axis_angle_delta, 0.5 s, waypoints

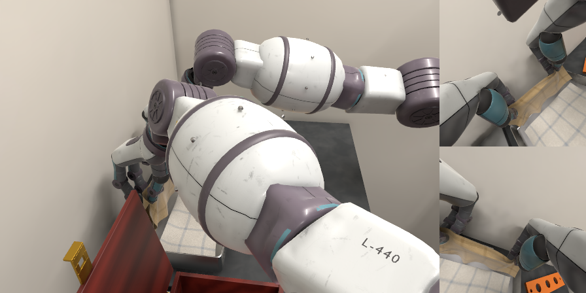R 926 -132 141, -1 1 -100, 100 -7 -1, 0, tips 7 59 149, 26 59 153, 5 80 153. L 900 26 142, -1 -1 -100, -99 13 1, 0, tips 23 -54 151, 29 -71 155, 6 -69 152. Base. Camera 590 493 622, 27 -78 -57, -95 -30 -3

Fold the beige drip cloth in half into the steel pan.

right position: -1.7 -0.4 -2.9; rotation: 0.13 -0.99 0.04 0.5; thumb: 1.7 1.7 -0.6; index: 0.2 -1.4 -0.7; middle: 0.0 -0.5 -0.2
left position: -1.8 -0.2 -2.9; rotation: 0.10 -0.60 -0.80 0.4; gripper: 0.0; thumb: 0.1 -1.6 -0.6; index: 0.0 1.8 -0.7; middle: 0.0 0.2 -0.1
base: -0.1 -0.1 0.0
